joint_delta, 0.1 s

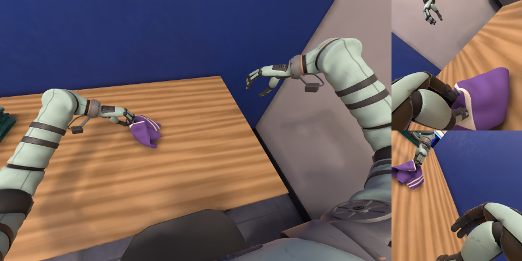R joints 24 74 8 107 124 -81 0, 484 -343 1040, 17 17 -97, 67 71 24, 38, tips 13 14 105, 18 65 105, 3 65 105. L joints 50 36 -20 78 119 -94 -30, 553 132 896, 2 -26 -96, -8 96 -26, 0, tips 15 -38 102, 17 -49 105, 3 -45 104. Torso joints 224. Base. Head -15 45. Camera 148 -22 1339, 57 -18 -80, -26 -97 4

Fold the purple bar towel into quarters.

R500500500500500500500499t500500500i500500500m500500500 L480504514484517493461500t501481490i500518492m501504498 B500500500 E501500
